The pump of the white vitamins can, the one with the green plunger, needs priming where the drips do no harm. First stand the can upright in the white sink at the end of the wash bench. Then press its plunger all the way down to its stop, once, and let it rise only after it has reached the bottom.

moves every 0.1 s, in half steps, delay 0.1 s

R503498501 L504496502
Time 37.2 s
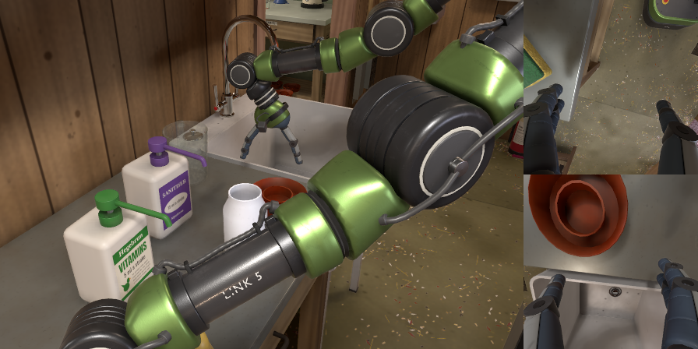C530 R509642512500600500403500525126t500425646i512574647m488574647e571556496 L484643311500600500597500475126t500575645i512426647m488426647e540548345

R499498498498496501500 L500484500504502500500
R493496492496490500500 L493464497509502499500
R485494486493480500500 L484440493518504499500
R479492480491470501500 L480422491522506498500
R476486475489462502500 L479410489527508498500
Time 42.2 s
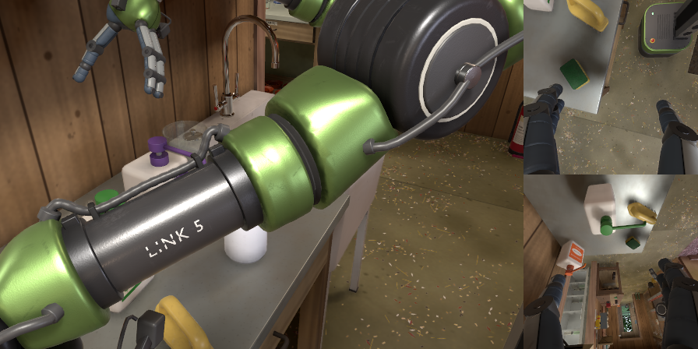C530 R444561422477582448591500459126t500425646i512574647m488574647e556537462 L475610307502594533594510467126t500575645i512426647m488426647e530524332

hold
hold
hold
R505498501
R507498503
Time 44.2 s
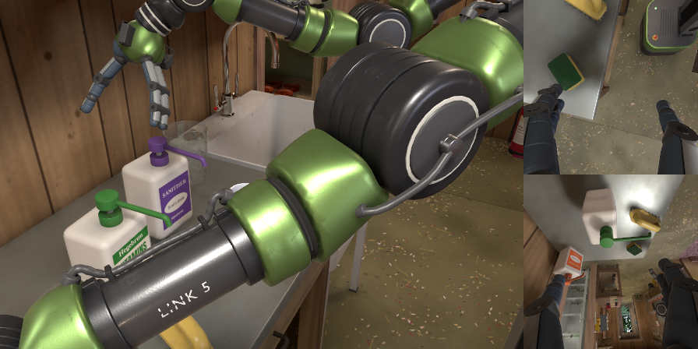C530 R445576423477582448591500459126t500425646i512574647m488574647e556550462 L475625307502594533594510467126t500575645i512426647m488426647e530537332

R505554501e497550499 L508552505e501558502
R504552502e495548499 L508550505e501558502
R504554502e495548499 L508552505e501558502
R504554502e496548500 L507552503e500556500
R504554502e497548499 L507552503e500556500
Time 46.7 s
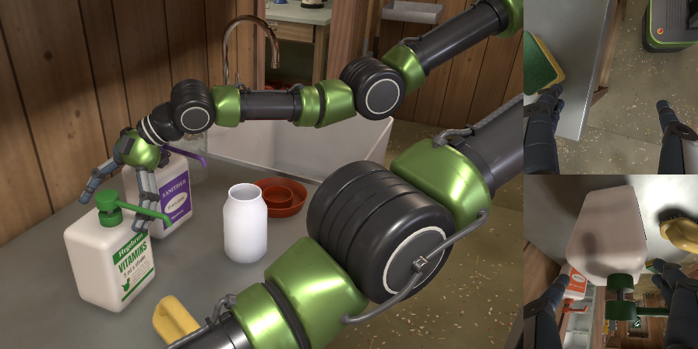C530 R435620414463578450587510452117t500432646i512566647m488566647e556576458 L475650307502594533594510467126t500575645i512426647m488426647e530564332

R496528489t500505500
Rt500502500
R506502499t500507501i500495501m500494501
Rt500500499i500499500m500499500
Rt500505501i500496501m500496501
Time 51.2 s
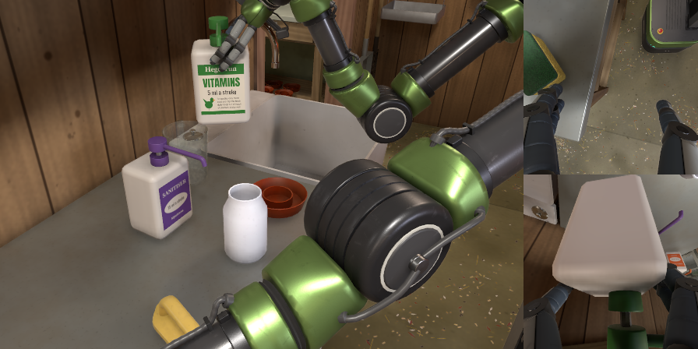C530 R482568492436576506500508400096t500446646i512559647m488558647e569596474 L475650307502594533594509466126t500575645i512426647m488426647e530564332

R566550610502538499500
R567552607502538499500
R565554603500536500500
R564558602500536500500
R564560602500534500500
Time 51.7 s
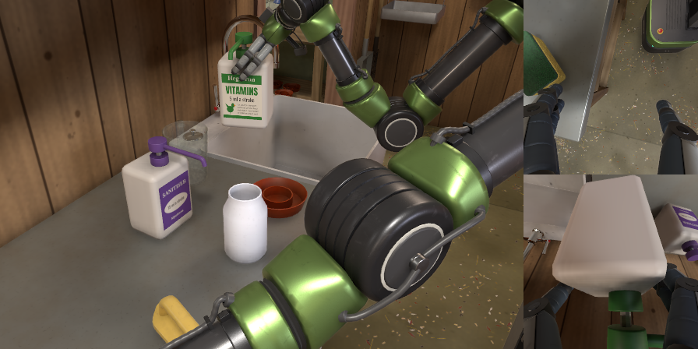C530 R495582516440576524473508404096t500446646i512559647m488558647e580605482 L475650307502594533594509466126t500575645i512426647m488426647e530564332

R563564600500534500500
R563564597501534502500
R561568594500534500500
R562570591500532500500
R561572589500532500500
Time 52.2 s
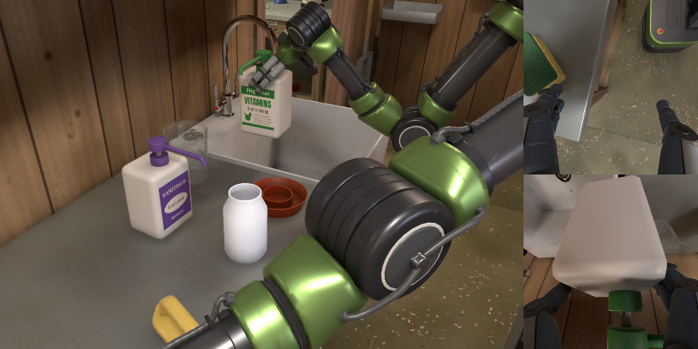C530 R508599538448577538449508414096t500446646i512559647m488558647e592612488 L475650307502594533594510466126t500575645i512426647m488426647e530564332

R561576589502532499500
R559578586502532499500
R559580583501530502500
R559582579501530502500
R558586577501528502500
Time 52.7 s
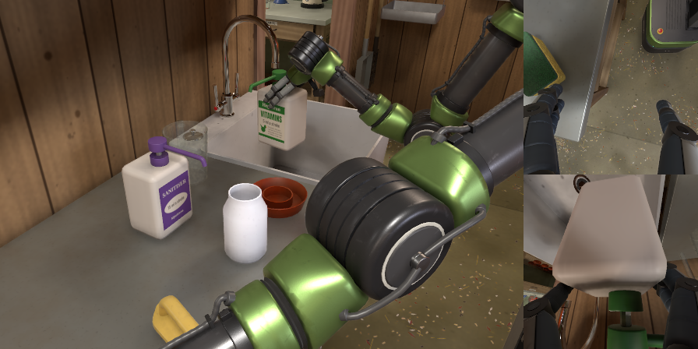C530 R520618558458576549431509428096t500446646i512559647m488558647e602616491 L475650307502594533594509466126t500575645i512426647m488426647e530564332

R558588573500528500500
R556592569500526500500
R555594565500526500500
R553596561500524500500
R553600557500524500500
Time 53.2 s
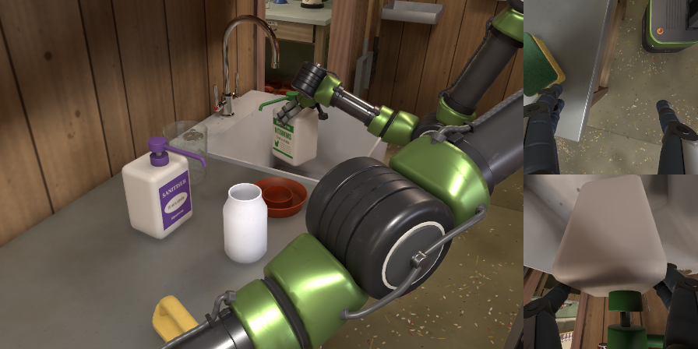C530 R531641575469577557418509444096t500446646i512559647m488558647e608618493 L475650307502594533594510466126t500575645i512426647m488426647e530564332

R550602552501522502500
R547606547501520502500
R544608541500520500500
R541612536500518500500
R537614531500516500500
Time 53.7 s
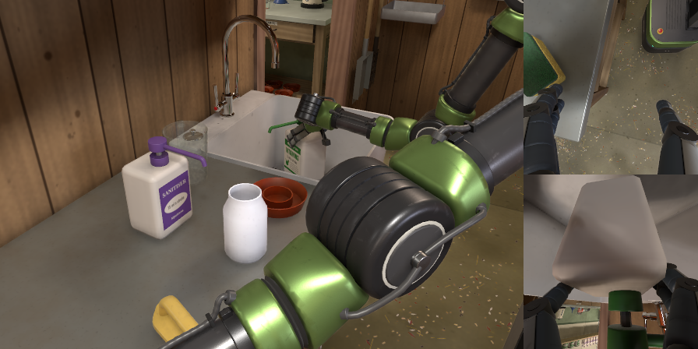C530 R541667587479577561410509458096t500446646i512559647m488558647e609618496 L476650308502594533594510466126t500575645i512426647m488426647e530564332

R532616523501512502500
R526612517501508502500
R517596509500506500500
R511576503
R505554497
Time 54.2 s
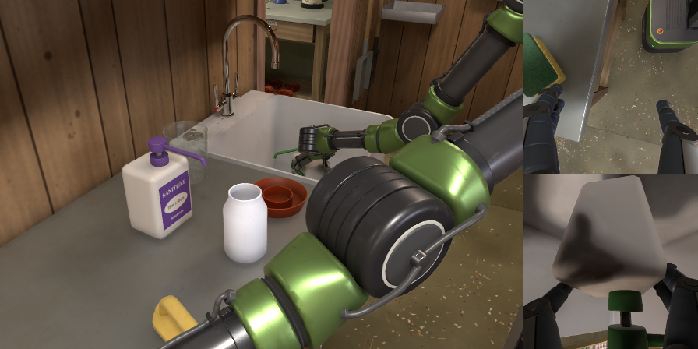C530 R547694592484576562407509465096t500446646i512559647m488558647e603614503 L476650308502594533594510466126t500575645i512426647m488426647e530564332

R504538495
R502524496
R502514496
R502504496
hold
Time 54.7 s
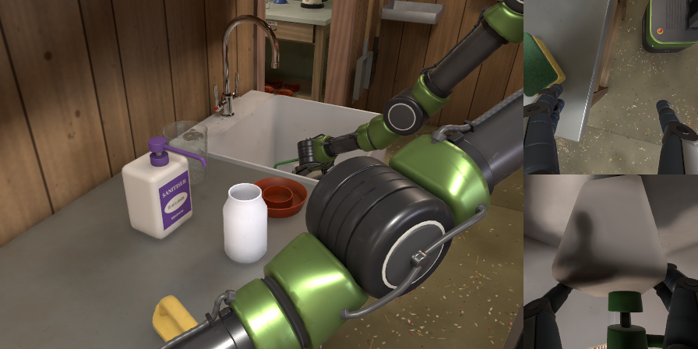C530 R547702592484576562407509465096t500446646i512559647m488558647e595609509 L476650307502594533594510466126t500575645i512426647m488426647e530564332

R501496497500500500500
hold
hold
R500504500t500511501i500489501m500489501
Rt500501500i500501500m500501500
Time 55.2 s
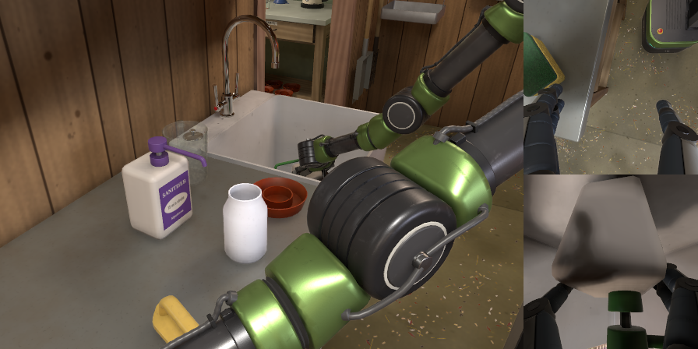C530 R547703592484576563407509465096t500445646i512558647m488558647e594608510 L476650307502594533594510466126t500575645i512426647m488426647e530564332

Rt500499500i500502500m500502500
Rt500499500i500503500m500503500
Rt500499501i500503500m500503500
Rt500501501i500501500m500501500
Ri500499500m500499500
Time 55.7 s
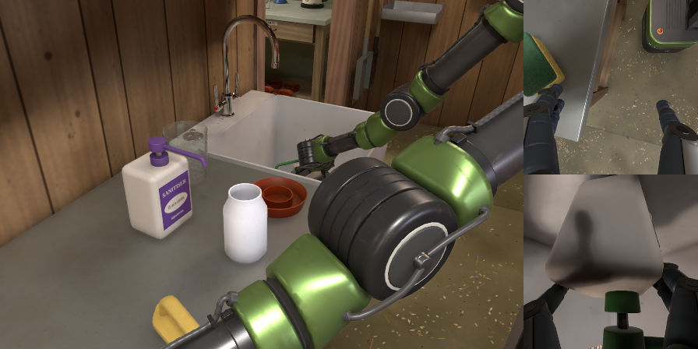C530 R547703592483576563407508465106t500438645i512561647m488561647e593607511 L476650307502594533594510467126t500575645i512426647m488426647e530564332

Rt500505501m500499500
R505494490t500494502i500508500m500508500
R508478479t500491503i500509501m500509501 Le502508503
R513454464t500491502i500509500m500509500
R520430448t500492499i500507499m500507499
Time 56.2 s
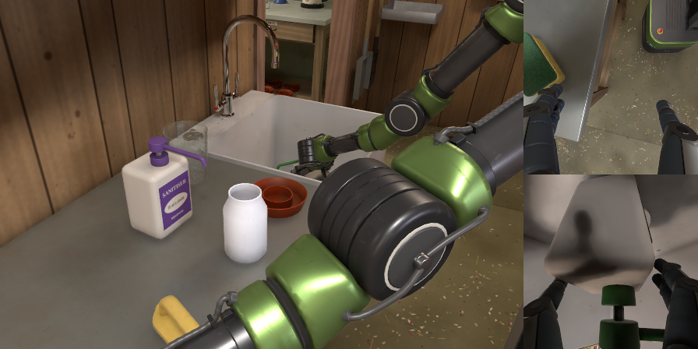C530 R546700591483576563407508465123t500429647i512569647m488569647e596609509 L476650307502594533594510467126t500575645i512426647m488426647e530564332

R519408442497500502500t500496498
R507394446491502508500t500499499
R487394463484504516500i500501500m500501500
R464404487478506525500
R448420506472508531500
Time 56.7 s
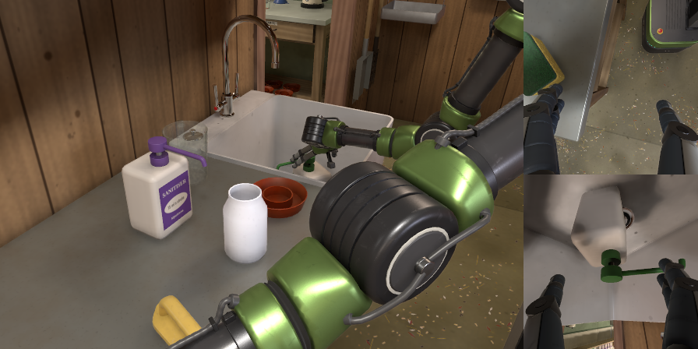C530 R547679581479578559406501466126t500425646i512574646m488574646e611619495 L476650307502594533594510466126t500575645i512426647m488426647e530565332

R437436519470508535500
R436454525470508535500
R437470527471508534500
R444484524474508530500
R456492520479506524500
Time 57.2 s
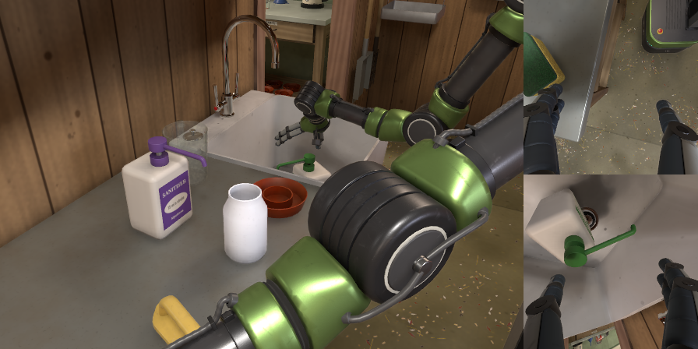C530 R533668585463582543408471475126t500425646i512574647m488574647e606616502 L476650307502594533594510466126t500575645i512426647m488426647e530565332

R471498513486504515500
R485498507
hold
R500498500498500501500
R503500501
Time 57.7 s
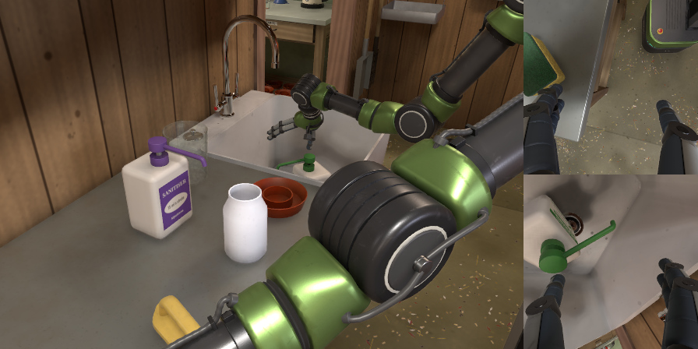C530 R527668587456582538410461480126t500425646i512574647m488574647e602613507 L476650307502594533594510466126t500575645i512426647m488426647e530565332

hold
R504506500
R508518498
R511528498
R509532499
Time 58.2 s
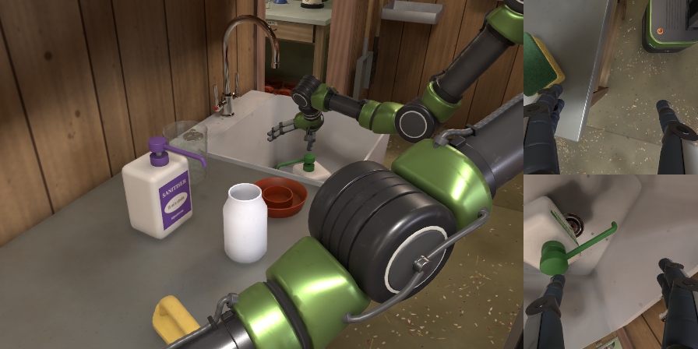C530 R527670586456582537410461480126t500425646i512574647m488574647e602613507 L476650307502594533594510466126t500575645i512426647m488426647e530565332

R504530500
R503528501
R503526501
R503528501
R503532501
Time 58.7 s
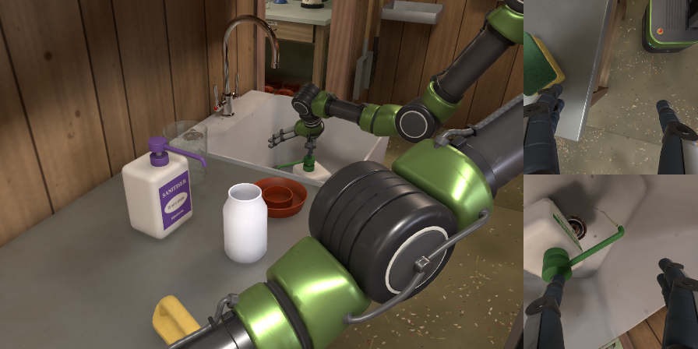C530 R528675586457582538410461480126t500425646i512574647m488574647e602613507 L476650307502594533594510467126t500575645i512426647m488426647e530565332

R503534501
R503534501
hold
Rt500501499
hold
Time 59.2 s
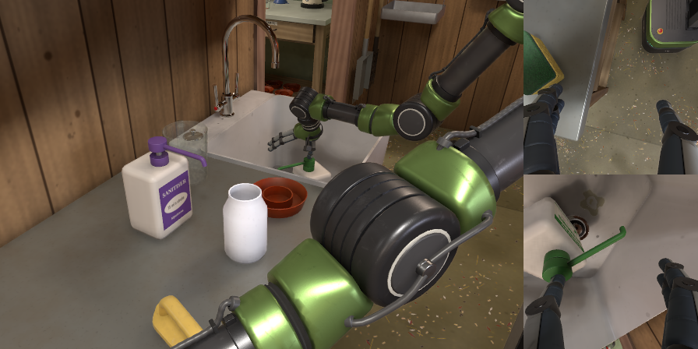C530 R528677586459582539409464480126t500425646i512574647m488574647e600612508 L476650307502594534594510467126t500575645i512426647m488426647e530564332

hold
hold
R504504500t500500501
R504482500
R504458500t500499501
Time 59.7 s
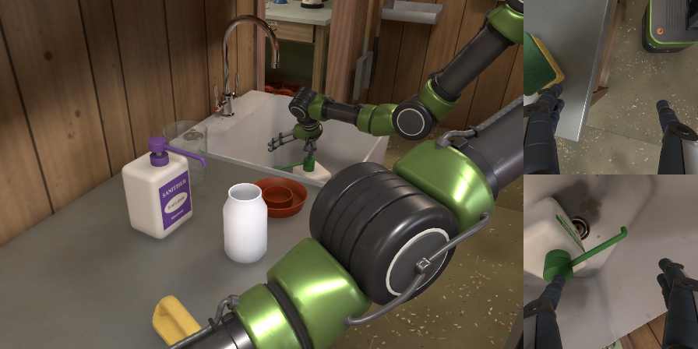C530 R528677586460583539409465480126t500426645i512574647m488574647e600612508 L476650307502594533594510466126t500575645i512426647m488426647e530565332

R504438500
R507416496
R511396491
R515388486
R518390484
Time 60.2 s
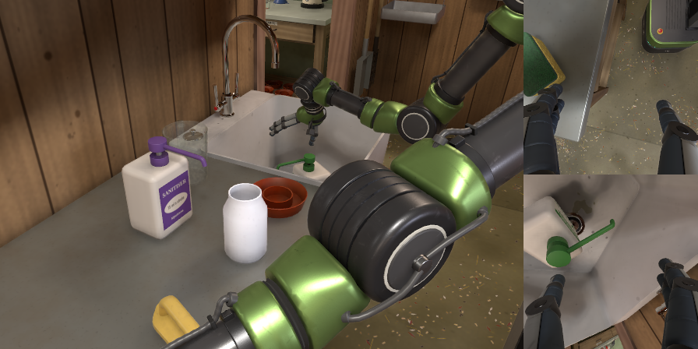C530 R529661586456582537410461480126t500425646i512574647m488574647e604614506 L476650307502594533594510466126t500575645i512426647m488426647e530565332

R517408485
R513432490
R506460494
R503480498
hold
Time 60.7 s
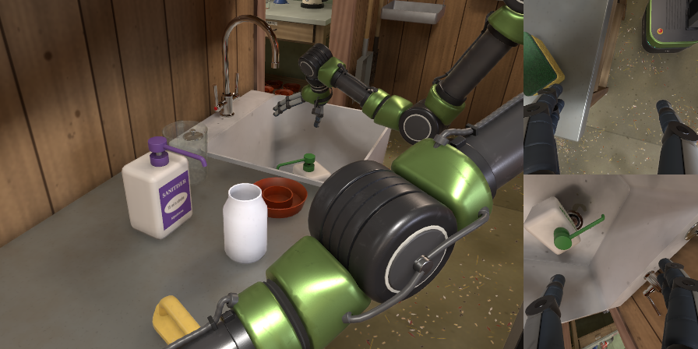C530 R531645583456582537410461480126t500425646i512574647m488574647e604614505 L476650307502594533594510467126t500575645i512426647m488426647e530564332

hold
hold
hold
hold
R501502502
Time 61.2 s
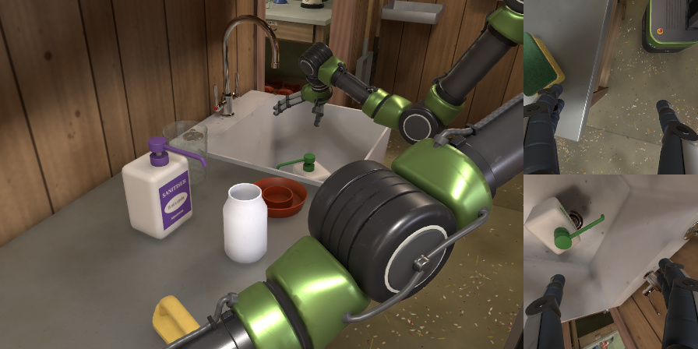C530 R531644583456582537410461480126t500425646i512574647m488574647e604614505 L476650307502594533594510466126t500575645i512426647m488426647e530564332

hold
hold
hold
hold
hold
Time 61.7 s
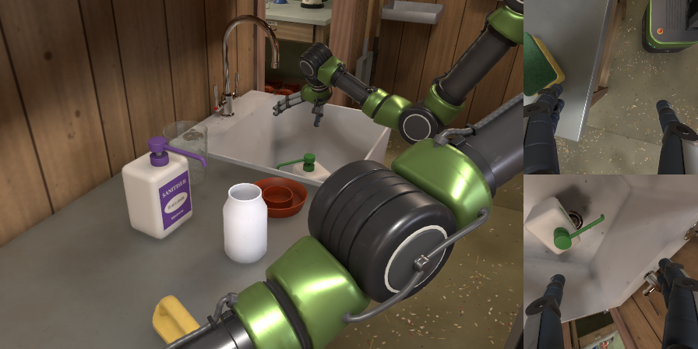C530 R531645583456582537410461480126t500425646i512574647m488574647e604614505 L476650307502594533594510466126t500575645i512426647m488426647e530564332

hold
hold
hold
hold
hold
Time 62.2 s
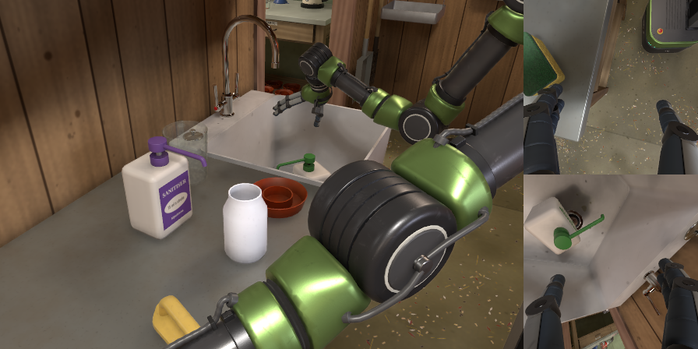C530 R531645583456582537410461480126t500425646i512574647m488574647e604614505 L476650307502594533594510466126t500575645i512426647m488426647e530564332

hold
hold
hold
hold
hold
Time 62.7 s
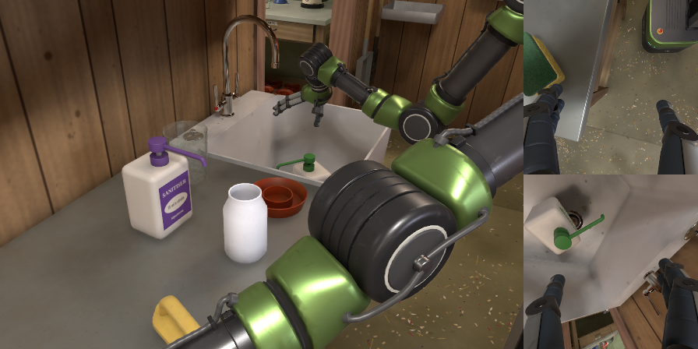C530 R531645583456582537410461480126t500425646i512574647m488574647e604614505 L476650307502594533594510466126t500575645i512426647m488426647e530564332

done
